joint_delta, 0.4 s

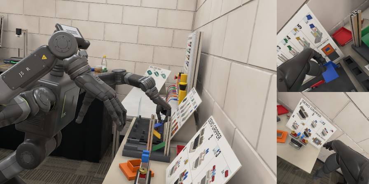R joints 41 95 12 109 98 -96 20, 361 -449 296, 0 0 -100, 100 0 0, 96, tips 15 -12 123, 21 106 124, 4 106 125, -13 107 122, -28 104 102. L joints 108 56 -94 109 66 -70 58, 548 233 102, 0 0 -100, -100 2 0, 0, tips 15 -40 124, 24 -53 125, 6 -54 125, -10 -41 57, -22 -41 52. Torso joints 203. Base. Camera 511 -1090 524, -8 98 -20, 99 10 10

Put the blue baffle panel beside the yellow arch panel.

R500501500499501501500500 L590470530456595427455501t501491497i499505498m500504498r500500500l500500499 B500500500
